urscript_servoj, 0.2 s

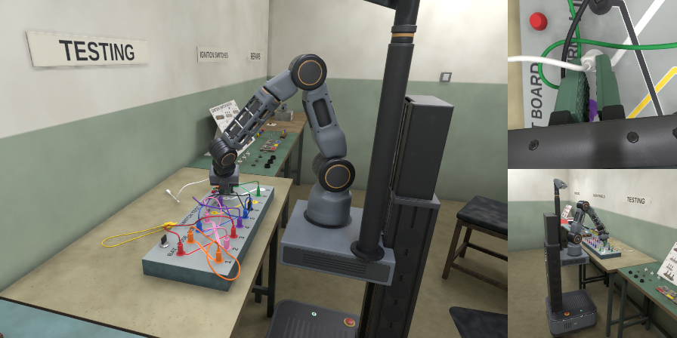R joints -19 13 128 -42 49 123, 415 24 95, 15 -48 -86, -96 -29 -1, 11. Torso joints 434. Base. Camera 35 958 532, 27 -90 -34, -96 -29 2
servoj([-0.3362, 0.2234, 2.2336, -0.7371, 0.8485, 2.1543])
rq_move(225)
set_torso([0.434])
set_base([0.000, 0.000, 0.0000])

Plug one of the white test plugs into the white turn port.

servoj([-0.3435, 0.2245, 2.2287, -0.7202, 0.8526, 2.1557])
rq_move(255)
set_base([0.000, 0.000, 0.0003])
